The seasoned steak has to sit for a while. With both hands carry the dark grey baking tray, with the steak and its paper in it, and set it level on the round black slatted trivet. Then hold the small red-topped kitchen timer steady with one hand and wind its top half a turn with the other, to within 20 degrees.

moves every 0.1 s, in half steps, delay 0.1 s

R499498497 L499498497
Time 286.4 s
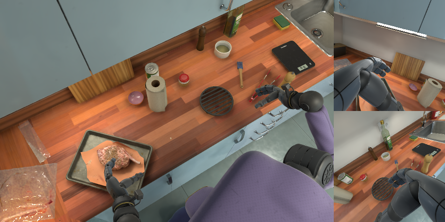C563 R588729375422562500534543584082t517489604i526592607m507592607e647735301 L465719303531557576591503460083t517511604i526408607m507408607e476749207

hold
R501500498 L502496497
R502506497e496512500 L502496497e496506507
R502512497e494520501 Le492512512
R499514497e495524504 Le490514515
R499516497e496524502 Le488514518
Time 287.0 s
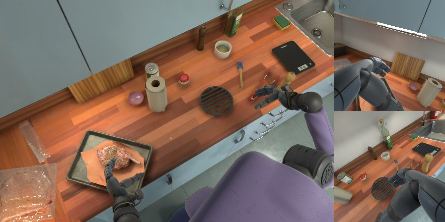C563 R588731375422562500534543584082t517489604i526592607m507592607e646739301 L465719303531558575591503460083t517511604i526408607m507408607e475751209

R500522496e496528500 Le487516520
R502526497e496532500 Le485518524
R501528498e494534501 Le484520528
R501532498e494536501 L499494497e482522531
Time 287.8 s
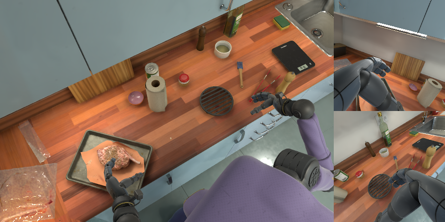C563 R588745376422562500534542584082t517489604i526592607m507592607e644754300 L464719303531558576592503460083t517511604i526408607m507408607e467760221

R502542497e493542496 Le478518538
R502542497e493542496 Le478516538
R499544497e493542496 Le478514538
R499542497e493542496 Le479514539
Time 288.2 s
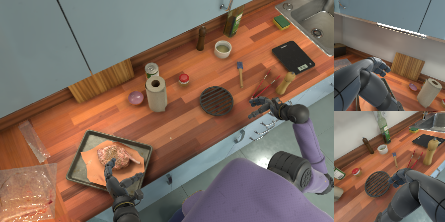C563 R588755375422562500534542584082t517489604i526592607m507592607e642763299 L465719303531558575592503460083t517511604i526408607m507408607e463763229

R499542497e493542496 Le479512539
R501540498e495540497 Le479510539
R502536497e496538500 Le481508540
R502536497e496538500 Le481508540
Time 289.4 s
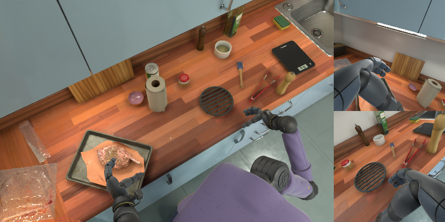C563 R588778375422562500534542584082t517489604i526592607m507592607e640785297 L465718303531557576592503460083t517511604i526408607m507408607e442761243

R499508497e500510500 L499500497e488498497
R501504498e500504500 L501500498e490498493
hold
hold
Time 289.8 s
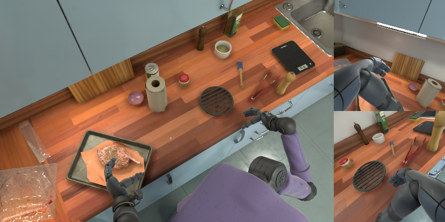C563 R588780375422562500534542584082t517489604i526592607m507592607e640786297 L465719303531557576592503460083t517511604i526408607m507408607e440760243

hold
E509497
E531490
E563479
E596467
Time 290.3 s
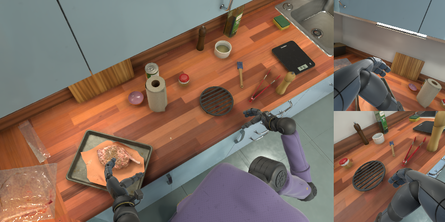C563 R588780375422562500534542584082t517489604i526592607m507592607e640786297 L465719303531557576592503460083t517511604i526408607m507408607e440761243

E623458
E640452
E646450
E639453
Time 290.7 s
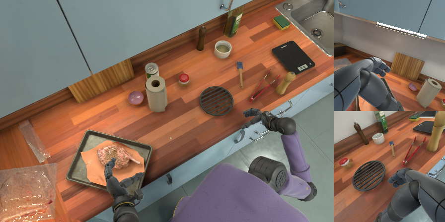C563 R588780375422562500534542584082t517489604i526592607m507592607e640786297 L465719303531557576592503460083t517511604i526408607m507408607e440761243

E618460
E587470
E551482
hold
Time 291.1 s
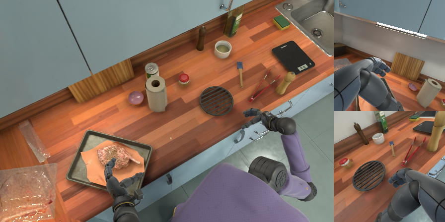C563 R588780375422562500534542584082t517489604i526592607m507592607e640786297 L465719303531557576592503460083t517511604i526408607m507408607e440761243

hold
hold
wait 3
E498500
E483500
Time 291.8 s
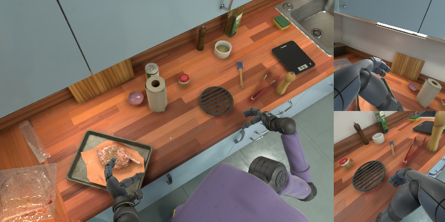C563 R588780375422562500534542584082t517489604i526592607m507592607e640786297 L465719303531557576592503460083t517511604i526408607m507408607e440761243

E456498
E423496
E392494
E367493
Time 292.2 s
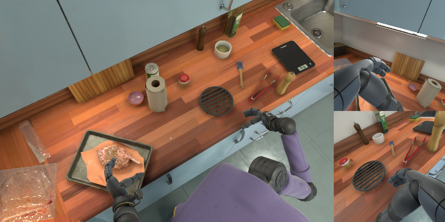C563 R588780375422562500534542584082t517489604i526592607m507592607e640786297 L465719303531557576592503460083t517511604i526408607m507408607e440761243

E351492
E346492
E352492
E369493
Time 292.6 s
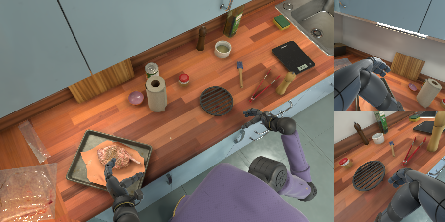C563 R588780375422562500534542584082t517489604i526592607m507592607e640786297 L465719303531557576592503460083t517511604i526408607m507408607e440761243

E396494
E431496
hold
hold
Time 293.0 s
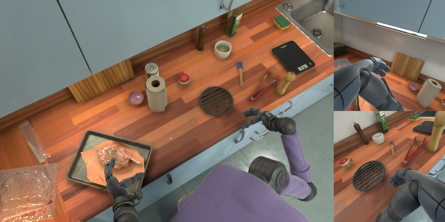C563 R588780375422562500534542584082t517489604i526592607m507592607e640786297 L465719303531557576592503460083t517511604i526408607m507408607e440761243

hold
hold
hold
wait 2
R488494503503494503500t500511501i500488500m500488500 L506506502496500505500t500489501i500512500m500512500
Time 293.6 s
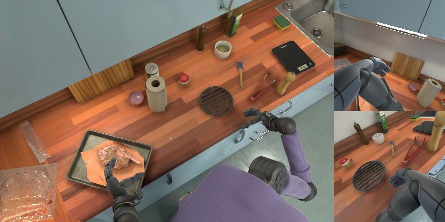C563 R588780375422562500534542584082t517489604i526592607m507592607e640786297 L465719303531557576592503460083t517511604i526408607m507408607e440761243

R471492511505486504500 L510514511491500507500e491486496
R455494518506480507500t500513501i500489500m500489500 L515520520485500509500t500487501i500511500m500511500e486474496
R443496521509476510500t500512500i500489500m500489500 L522526525482502512500t500488500i500511500m500511500e487468501
R431500523510470511500t500504500i500498500m500499500 L527530529478504515500t500496500i500502500m500501500e486460503
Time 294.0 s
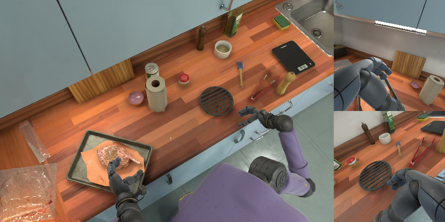C563 R581779378420559493522541589061t517502606i526579607m507579607e638788304 L467723306528565571591505460062t517498606i526421607m507421607e438756243

R418506523510466511500t501516499i500489499m500494499 L529534534478506516500t501484499i500511499m500506499e484452502
R409510524511466509500t500504500i500495500m500495500 L528540536479508517500t500496500i500505500m500505500e486450498
R401514523511466509500i500495500m500495500 L524546534479512517500i500505500m500505500e485454496
R398516515509470508500t500509499i500492499m500496500 L517550527481514518500t500491499i500508499m500504500e483460488
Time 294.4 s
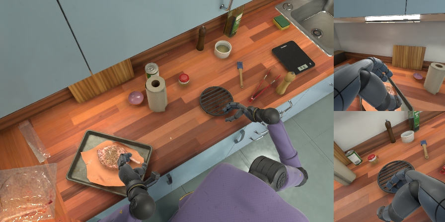C563 R563781384419554477497534594043t517513606i526571607m507571607e633790318 L473732314522579558588509454043t517487606i526429607m507429607e435746243

R395518507508472506500t500499500i500499500m500499500 L507554520485518520500t500501500i500501500m500501500e486478483
R395514496507478503500t500497500 L493554506489520521500e485504470
R395512485504482502500 L483552495493522521500e484520461
R397510471503486499500 L477548488498524521500e481522448
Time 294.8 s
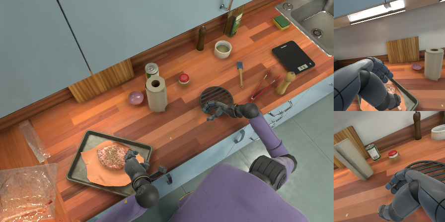C563 R540785385423553465477529593041t517512606i526569607m507569607e625791330 L473744317516587546579516442041t517487606i526431607m507431607e432744237

R401508462502488496500 L474544484498524521500e483524445
R404504450498492495500 L471538481499524522500t500501500e488530442
R407502443496496494500 L472534479501522522500e489530441
R407500438494500493500 L472532479503522523500
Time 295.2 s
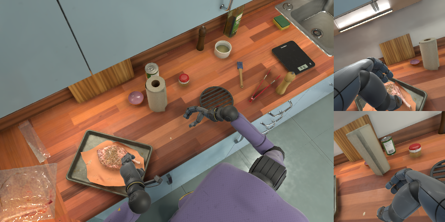C563 R519787376427555459471530591043t517511606i526570607m507570607e613794338 L467754314510590543564527428043t517489606i526430607m507430607e428750225

R409498439492504492500 L472530479504522521500
R406496446491506490500 L473530477504524521500
R402494454490508489500 L473528477506522522500
R397490462488510488500 L475530478506522522500
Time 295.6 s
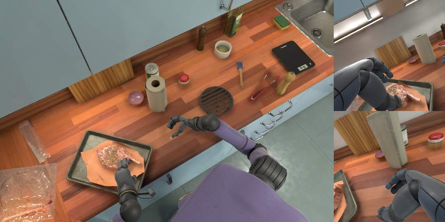C563 R498788365430557458476537590043t517511606i526570607m507570607e592797341 L460761310503590544546538420043t517489606i526430607m507430607e426753211

R397488471488510488500 L476528479506522522500
R397484482488512488500 L477528477508522523500
R396482488486514487500 L480528476508520523500
R393480495486514487500e383452513 L481530474508520523500
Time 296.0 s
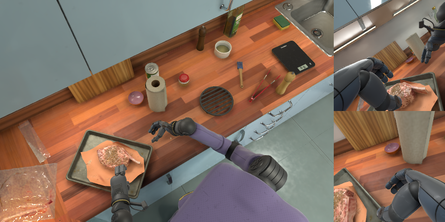C563 R476785360431559458488548587043t517511606i526570607m507570607e565794343 L455768306495587549525548416043t517489606i526430607m507430607e427755198

R394480502486516487500e401432533 L486528472508520523500
R397480508486516487500e410416542 L494528469508520523500
R398480510486516487500e413408534 L503526468508520521500
R403482513487516490500e416410514 L508524471508518521500
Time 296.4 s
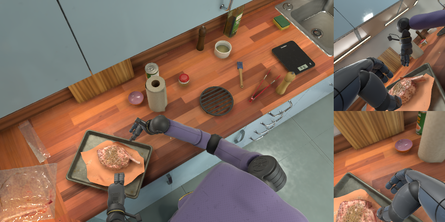C563 R452782360433561459503558582043t517511606i526570607m507570607e544777350 L452774300489583555504556417043t517489606i526430607m507430607e429755186

R409486515489514491500e415418490 L511524474507516518500
R416492512490512493500e418424473 L511524481506516516500
R425500507490510493500e427426468 L507526488506514516500
R441508505492510494500e442430473 L505524493505510513500
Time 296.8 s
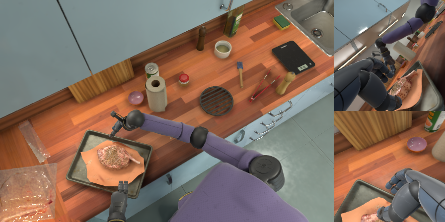C563 R433780363433563460515564575043t517511606i526570607m507570607e527760346 L453780296485578561486559421043t517489606i526430607m507430607e432756179

R460516502494508498500e459446478 L503520497504506511500
R480512502496504498500e478464486 L503510499502504505500
Re488484493 L504502500501502503500
hold
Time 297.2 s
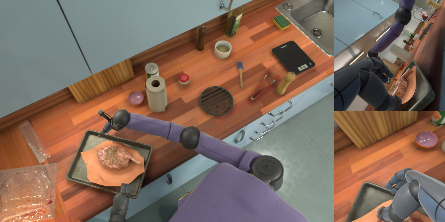C563 R424782363433563460520567572043t517511606i526570607m507570607e522753343 L453784295483575564479561423043t517489606i526430607m507430607e433758178

R504498500
hold
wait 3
R507496499 L504496500
hold
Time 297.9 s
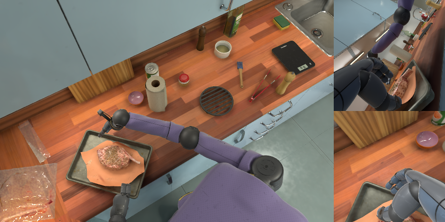C563 R425782363433563460520567572043t517511606i526570607m507570607e522753343 L453783295483575564479561423043t517489606i526430607m507430607e433758178

R507496499 L504496500
hold
hold
R497518507504500500500t500504500i500496500m500496500e495488496 L499520493t500496500i500504500m500504500
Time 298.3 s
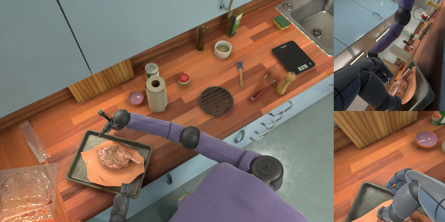C563 R425782363433563460520567572043t517511606i526570607m507570607e522754343 L454783295483575564479561423043t517489606i526430607m507430607e433758178

R492542514507500499500t500505500i500495500m500495500e491480490 L494544489498502499500t500495500i500505500m500505500
R495552511509502499500t500505500i500495500m500495500e491490490 L494556489t500495500i500505500m500505500
R502548505507502499500t500504500i500495500m500495500e497502492 L501552494t500496500i500505500m500505500
R505542498504500500500t500504500i500495500m500498500e496504494 L504544500t500496500i500505500m500505500
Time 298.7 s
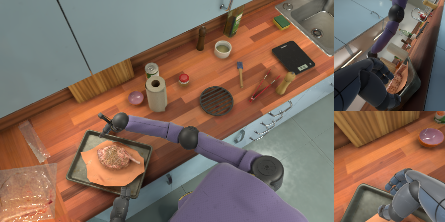C563 R423793366433566464521562575032t517516606i526564607m507564607e521752342 L453794293484576563479560423032t517484606i526436607m507436607e436763176

R503532493t500504500i500495500m500501500e495502491 L504532506t500496500i500505500m500505500
R503518493502500501500t500504500i500495500e495498491 L504520506t500496500i500505500m500505500
R503514493t500504500i500495500e494498493 L505514504497500501500t500496500i500505500m500505500
R503516493t500504500e494498493 L502508505t500496500i500505500m500505500
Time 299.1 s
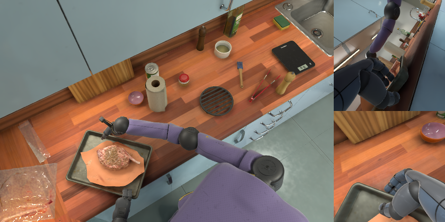C563 R423797365433566466521561577023t517520606i526559606m507559606e521752342 L453800294484576563478560423022t517480606i526443607m507443607e438767177

R503518493t500504500i500497501 L500506504500500500500t499495500i500505500m500505500
R504516491t500504500i500497501 L502504501t499495500i500505500m500505500
R505516489t500504500 Lt500495500i500505500m500505500
Rt499505500i500503502 Lt500495500i500505500m500505500
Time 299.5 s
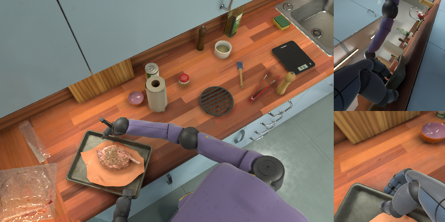C563 R423798365433566466521560577015t517525606i526556605m507556605e521752342 L453801295484576563478560423010t517474606i526449607m507449607e438768178

Rt499505500 L500498500t500495500i500505500m500505500
Rt500505500 Lt500495500i500505500m500501500
Rt500505500 Lt500495500i500505500
R504516491t500505500 Lt500499499i500502499m500501499
